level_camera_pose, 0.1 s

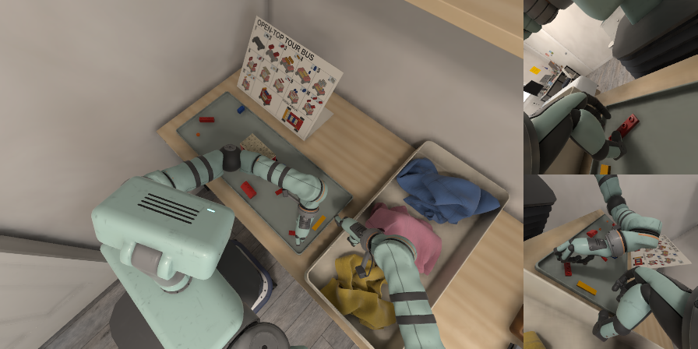R 218 779 132, -1 100 3, -50 -3 86, 24, tips 13 14 91, 14 64 91, 5 36 62. L 90 868 145, -1 100 -3, 14 3 99, 14, tips 14 -21 90, 14 -59 91, 5 -37 63. Base. Camera 897, -4 92 39, 100 4 0
R555695283499600503450497586024t500500500i500500500m500500500 L523717286499600497514503599014t500500500i500500500m500500500 B500500500

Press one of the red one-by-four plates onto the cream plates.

R555695283499600503450497586017t500505500i500495501 L523720286t500501500m500499500
